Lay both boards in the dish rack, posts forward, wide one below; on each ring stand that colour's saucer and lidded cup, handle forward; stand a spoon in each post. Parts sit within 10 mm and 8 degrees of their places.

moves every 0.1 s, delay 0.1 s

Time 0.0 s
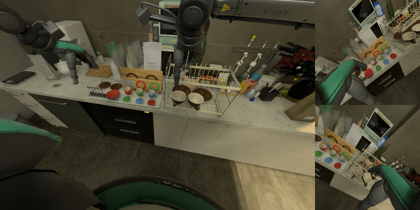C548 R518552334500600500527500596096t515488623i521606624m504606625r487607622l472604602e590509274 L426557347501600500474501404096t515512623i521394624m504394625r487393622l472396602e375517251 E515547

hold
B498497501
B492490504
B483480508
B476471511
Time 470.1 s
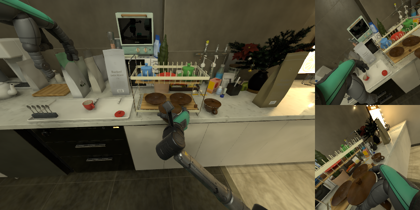C537 R513579343468536588594500535095t514486622i520598625m503594626r487589623l472587609e569605253 L437518320500598517499517402076t515499625i524408625m507408625r490460566l479461560e377526254 E500530

R453496515500497500500e467492523
R464500528500497500500e472490521
R481504533e483491516
R495504529e493493511
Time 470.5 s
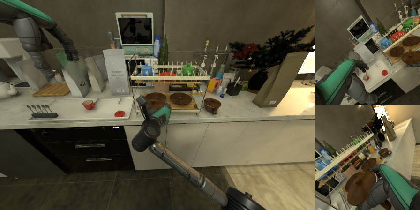C537 R495578350464536586592499538095t514486622i520598625m503594626r487589622l472587609e555601262 L437518320500598517499517402076t515499625i524408625m507408625r490460566l479461560e377526255 E500530

R502502517
R503500506
hold
hold
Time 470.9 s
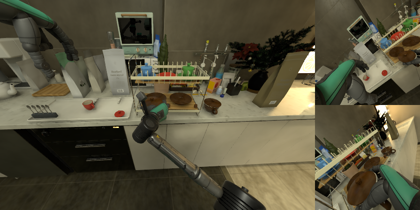C537 R495579356464536586592499539095t514486622i520598625m503594626r487589622l472587609e553600265 L437518320500598517499517402076t515499625i524408625m507408625r490460566l479461560e377526254 E500530

hold
Rt501543505
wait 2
R501499512501500500500
R502500527502500500500
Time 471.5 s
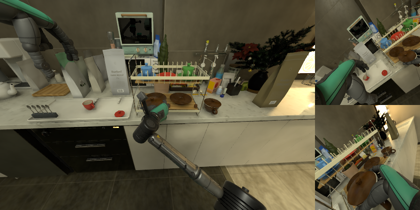C537 R495579356464536586592499539095t514486622i520598625m503594626r487589622l472587609e553600265 L437518320500598517499517402076t515499625i524408625m507408625r490460566l479461560e377526254 E500530

R504500541503500500500e498488516
R505500547503500500500e498485519
R506499550504500500500e496483521
R506500550504500500500e494482520
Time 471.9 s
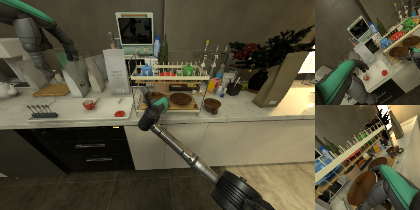C537 R497580373464533587592498539095t514486622i520598625m503594626r487589622l472587609e552596270 L437518320500598517499517402076t515499625i524408625m507408625r490460566l479461560e377526254 E500530

R506501548504499500500
R505501545503499500500
R503504536502500500500
R502506527e494482514
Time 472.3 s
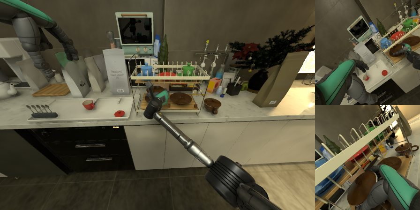C537 R499581392463529588592495540095t514486622i520598625m503594626r487589622l472587609e549588278 L437518320500598517499517402076t515499625i524408625m507408625r490460566l479461560e377526254 E500530

R501509516e499486511
R502509509e501490507
R501507503e501496503
hold
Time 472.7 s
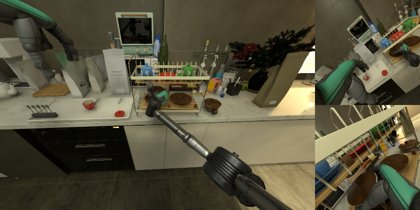C537 R499585399463528589592495539095t514486622i520598625m503594626r487589622l472587609e547583282 L437519320500598517499517402076t515499625i524408625m507408625r490460566l479461560e377527254 E500530

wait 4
R500498499
hold
hold
R500498500
R500499500
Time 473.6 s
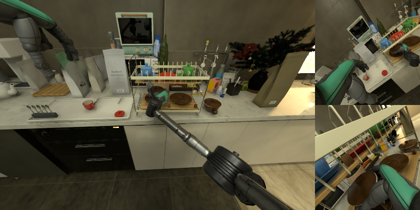C537 R499585399463528589592495539095t514486622i520598625m503594626r487589622l472587609e548582283 L437518320500598517499517402076t515499625i524408625m507408625r490460566l479461560e377526254 E500530

R500500499
R500502499
R500503499
R500503499
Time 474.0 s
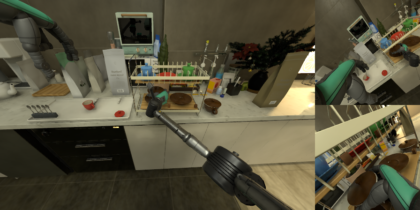C537 R499586399463528589592495539095t514486622i520598625m503594626r487589622l472587609e547582283 L437518320500598517499517402076t515499625i524408625m507408625r490460566l479461560e377526254 E500530

R500503499
R500503499
R500503499i500472501l500501500
R500498499
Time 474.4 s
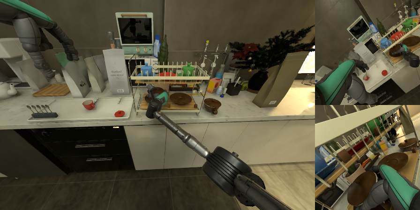C537 R499587399463528589592495539095t514486622i520598625m503594626r487589622l473587609e547583283 L437518320500598517499517402076t515499625i524408625m507408625r490460566l479461560e377526254 E500530

hold
hold
hold
hold
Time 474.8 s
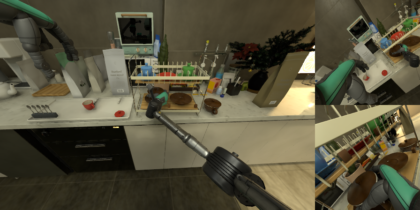C537 R499587399463528589592495539095t514486622i520598625m503594626r487589622l473588609e547583282 L437518320500598517499517402076t515499625i524408625m507408625r490460566l479461560e377526254 E500530

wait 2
R500499500t500526505i500483502m501484499r500498500l500499500
Rt500504501i500497500m500497500r500499500l500499500
Rt500499499i500501500m500501500r500501500l500501500
Rt500499499i500501500m500501500r500502500l500501500
Rt501499499i500502500m500502500r500503500l500502500
Rt500498499i500502501m500502500r500503500
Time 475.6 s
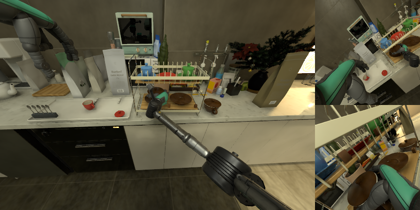C537 R499587399463528589592495539096t514484621i520600625m503596626r487591622l473588609e547583283 L437518320500598517499517402076t515499625i524408625m507408625r490460566l479461560e377526254 E500530

Rt500494496i500508498m500511499r500510500l500508497
Rt500489494i501517492m501518494r500521495l500515493
Rt504487492i501517490r501518495l499522487
Rt499490492i501516490m501511493r501512495l500516490
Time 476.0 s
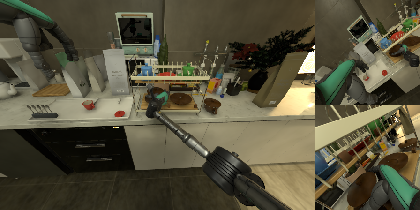C537 R499587399463528589592495540096t515475616i520611622m504610623r487608620l473601604e547583283 L437518320500598518499518402076t515499625i524408625m507408625r490460566l479461560e377526255 E500530

Rt499495495i501508494r500508495
Ri501502498l500504497
Rt499500500i500501499l499503497
R501500500i500502498
